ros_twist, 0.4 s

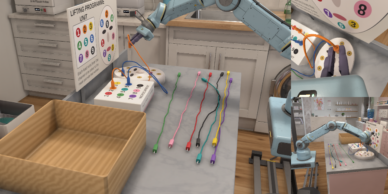R 798 -127 172, 62 52 -59, 65 -76 1, 11. Base. Camera 341 1142 554, 26 -86 -44, -96 -29 0

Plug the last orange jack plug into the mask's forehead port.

twist: {linear: {x: 0.000, y: 0.000, z: 0.000}, angular: {x: 0.01, y: -0.03, z: -0.01}}
gripper: {position: 0.000}
cmd_vel: {linear: {x: 0.000, y: 0.000}, angular: {z: 0.000}}
